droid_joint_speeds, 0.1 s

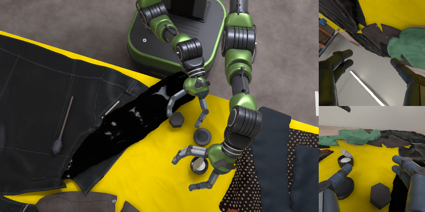R joints -43 38 91 -7 -55 97, 707 211 102, 97 -7 -23, -4 -99 16, 84, tips 0 -51 146, 12 50 147, -12 50 147. L joints 13 82 36 16 -73 -107, 912 270 224, 50 -71 -50, 55 70 -45, 78, tips 0 48 146, 12 -47 147, -12 -47 147. Torso joints 229. Camera 1182 262 1398, -35 -10 -93, -31 95 1

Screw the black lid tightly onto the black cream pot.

[-0.21, 0.33, -0.88, -0.37, 0.50, 0.39, 0.33, 0.000, 0.000, 0.000, 0.000, 0.000, 0.000, 0.000, 0.000, 0.000, 0.09, 0.28, -0.42, 0.11, 0.07, -1.53, 0.37, 0.000, 0.000, 0.000, 0.000, 0.000, 0.000, 0.000, 0.000, 0.000, 0.000]
